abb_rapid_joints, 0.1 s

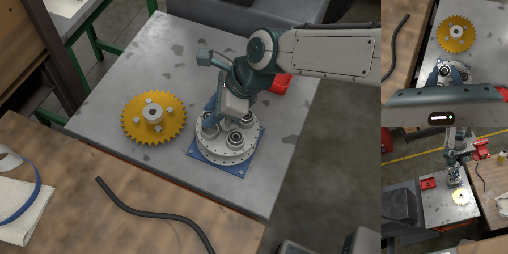R joints 30 14 4 111 29 39 -66, 545 -158 95, 43 15 -89, 33 -94 0, 30. Torso joints 435. Camera 383 213 702, 26 -46 -85, -90 -44 -4
MoveAbsJ [29.6,13.9,4.0,111.4,29.2,39.1,-65.8], vmax, fine, tool0;
g_MoveTo 30.1;
Set_torso [434.8];

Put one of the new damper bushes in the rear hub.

MoveAbsJ [30.2,13.6,4.4,112.2,30.0,39.5,-67.4], vmax, fine, tool0;
g_MoveTo 0.0;
